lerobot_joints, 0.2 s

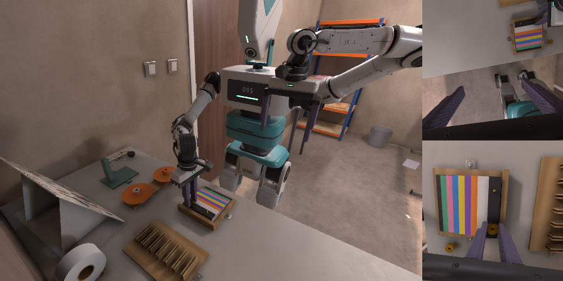R joints 54 4 -51 76 44 -109 145, 500 -32 56, 0 -1 -100, 100 -6 0, 24. L joints -22 130 56 123 135 -89 60, 304 216 349, 0 0 -100, 0 -100 0, 128. Torso joints 382. Base. Camera 904 367 623, -71 -52 -47, -59 80 0
{"right_j1.pos": 53.9, "right_j2.pos": 4.0, "right_j3.pos": -51.4, "right_j4.pos": 76.0, "right_j5.pos": 43.7, "right_j6.pos": -108.8, "right_j7.pos": 144.7, "right_grip.pos": 18, "left_j1.pos": -22.2, "left_j2.pos": 129.9, "left_j3.pos": 55.7, "left_j4.pos": 123.2, "left_j5.pos": 134.5, "left_j6.pos": -89.2, "left_j7.pos": 59.8, "left_grip.pos": 100, "t1.pos": 382.1, "forward.pos": 0.0, "left.pos": 0.0, "turn_left.pos": 0.0}

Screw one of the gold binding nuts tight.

{"right_j1.pos": 53.5, "right_j2.pos": 3.6, "right_j3.pos": -50.6, "right_j4.pos": 75.9, "right_j5.pos": 42.8, "right_j6.pos": -109.2, "right_j7.pos": 148.2, "right_grip.pos": 30, "left_j1.pos": -22.2, "left_j2.pos": 129.9, "left_j3.pos": 55.7, "left_j4.pos": 123.2, "left_j5.pos": 134.5, "left_j6.pos": -89.2, "left_j7.pos": 59.8, "left_grip.pos": 100, "t1.pos": 382.2, "forward.pos": -0.2, "left.pos": 0.0, "turn_left.pos": 0.0}
